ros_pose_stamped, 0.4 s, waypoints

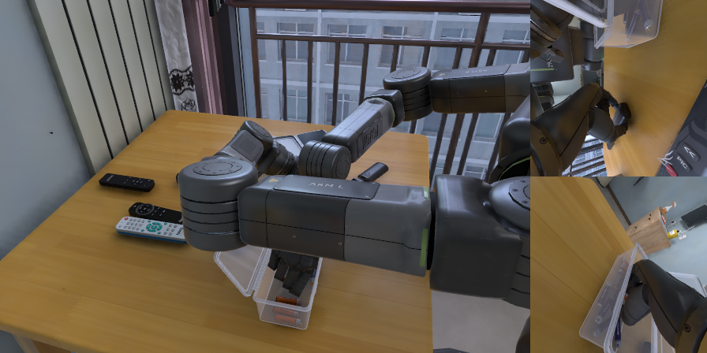R 357 216 -1, 21 18 -96, -49 87 5, 0, tips 17 35 105, 19 56 107, 6 44 70, -10 40 62, -21 39 56. L 430 7 13, -5 -65 -76, 100 -8 0, 17, tips 13 -26 124, 14 -70 125, 7 -45 62, -10 -43 55, -22 -42 51. Base. Camera 54 589 573, 56 -59 -58, -75 -66 -5
right_pose: {position: {x: 0.3574, y: 0.2159, z: -0.0012}, orientation: {x: -0.249, y: 0.958, z: 0.061, w: 0.125}}
right_gripper: {position: 0.0000}
right_thumb: {thumb_x: 0.0174, thumb_y: 0.0354, thumb_z: 0.1054}
right_index: {index_x: 0.0188, index_y: 0.0563, index_z: 0.1069}
right_middle: {middle_x: 0.0064, middle_y: 0.0436, middle_z: 0.0699}
right_ring: {ring_x: -0.0098, ring_y: 0.0399, ring_z: 0.0618}
right_little: {little_x: -0.0208, little_y: 0.0392, little_z: 0.0555}
left_pose: {position: {x: 0.4298, y: 0.0068, z: 0.0128}, orientation: {x: 0.691, y: 0.635, z: -0.253, w: 0.236}}
left_gripper: {position: 0.0168}
left_thumb: {thumb_x: 0.0133, thumb_y: -0.0258, thumb_z: 0.1235}
left_index: {index_x: 0.0144, index_y: -0.0700, index_z: 0.1250}
left_middle: {middle_x: 0.0066, middle_y: -0.0453, middle_z: 0.0624}
left_ring: {ring_x: -0.0099, ring_y: -0.0430, ring_z: 0.0554}
left_little: {little_x: -0.0219, little_y: -0.0418, little_z: 0.0510}
base: {forward: 0.0000, left: 0.0000, turn_left: 0.000}

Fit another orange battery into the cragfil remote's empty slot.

right_pose: {position: {x: 0.3577, y: 0.2158, z: 0.0042}, orientation: {x: -0.249, y: 0.959, z: 0.061, w: 0.125}}
right_thumb: {thumb_x: 0.0176, thumb_y: 0.0378, thumb_z: 0.1050}
right_index: {index_x: 0.0194, index_y: 0.0541, index_z: 0.1059}
right_middle: {middle_x: 0.0065, middle_y: 0.0437, middle_z: 0.0650}
right_ring: {ring_x: -0.0098, ring_y: 0.0408, ring_z: 0.0583}
right_little: {little_x: -0.0210, little_y: 0.0403, little_z: 0.0529}
left_pose: {position: {x: 0.4288, y: 0.0046, z: 0.0067}, orientation: {x: 0.691, y: 0.636, z: -0.252, w: 0.235}}
left_gripper: {position: 0.0023}
left_thumb: {thumb_x: 0.0208, thumb_y: -0.0649, thumb_z: 0.1065}
left_index: {index_x: 0.0224, index_y: -0.0291, index_z: 0.1062}
left_middle: {middle_x: 0.0067, middle_y: -0.0445, middle_z: 0.0630}
left_ring: {ring_x: -0.0100, ring_y: -0.0432, ring_z: 0.0551}
left_little: {little_x: -0.0215, little_y: -0.0418, little_z: 0.0512}
